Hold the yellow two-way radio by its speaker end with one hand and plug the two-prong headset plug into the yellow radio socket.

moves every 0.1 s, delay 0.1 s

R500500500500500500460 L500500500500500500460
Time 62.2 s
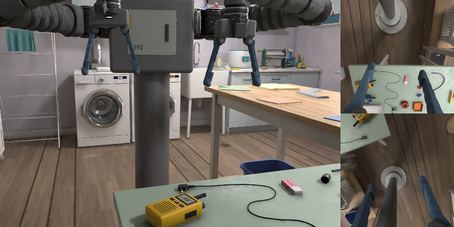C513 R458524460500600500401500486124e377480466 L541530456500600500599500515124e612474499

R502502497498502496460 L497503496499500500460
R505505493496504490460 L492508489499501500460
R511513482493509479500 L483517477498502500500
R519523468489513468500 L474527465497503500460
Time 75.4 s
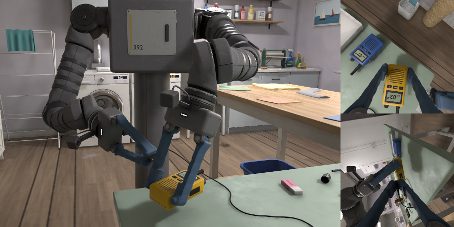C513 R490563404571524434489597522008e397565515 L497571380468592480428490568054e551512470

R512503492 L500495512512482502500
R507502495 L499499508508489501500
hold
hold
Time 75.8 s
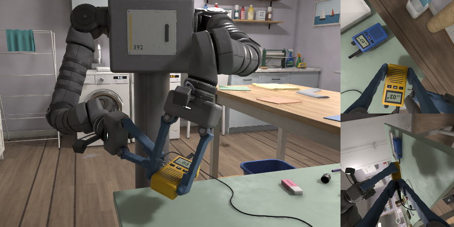C513 R493564401571523433490597522008e401565513 L498569384469594486416480551054e552510470

hold
hold
R501500500501499500500
R503500499502499499500
R505500498
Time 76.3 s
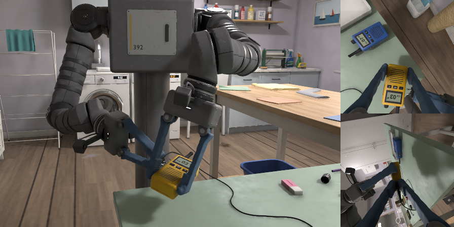C513 R494564401571523433490597522008e401565513 L498569384469594486416479550054e551510469

R506501497502499500500
R507502496
R507502496
R507502496500500500500
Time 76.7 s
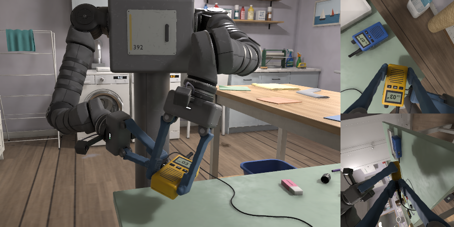C513 R495565401572524434490597524008e402564511 L498569384469594486416480550054e551510469

R506501497 L499499501
R504501497
hold
hold
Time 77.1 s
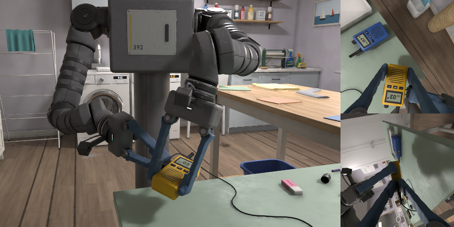C513 R497565400572524435490597524008e404564510 L498569384469594486416480551054e551510469

hold
R503500498 L496498502
R504501498 L495498503
R505501497500501500500 L493498503
R506501497 L492498504
R507502497 L491498504
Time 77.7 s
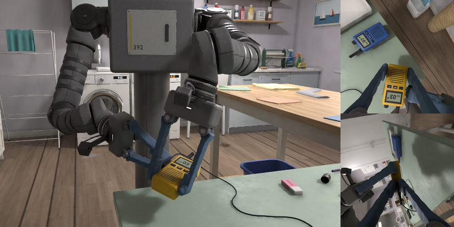C513 R497565399572524434490597524008e404564510 L498569384469594486416480551054e551510469

R508501497e512502499 L491497505501498501500
R508501496 L490497505
R508501496 L490497505
R507501497
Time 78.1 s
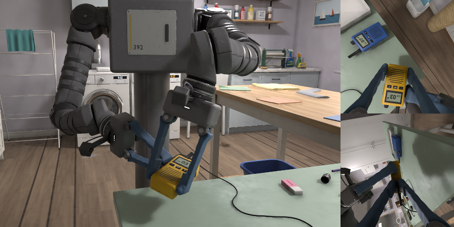C513 R498565399571524434490597524008e406565511 L498568384470594486416481552054e551510470

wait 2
R505501498 L492498504
R503500499 L494499502
R501500500 L496499501
R500500501501499500500 L498499500
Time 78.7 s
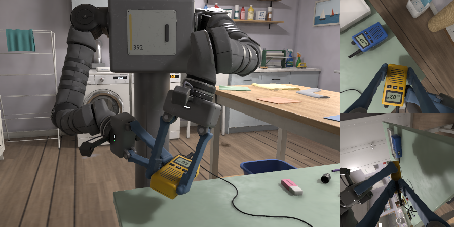C513 R498565399571523434490597524008e406565511 L498568384469594486417480551054e551510470

R500499501 L500499500501499501500
R499499502 L501499499
L501499499500500500500
hold
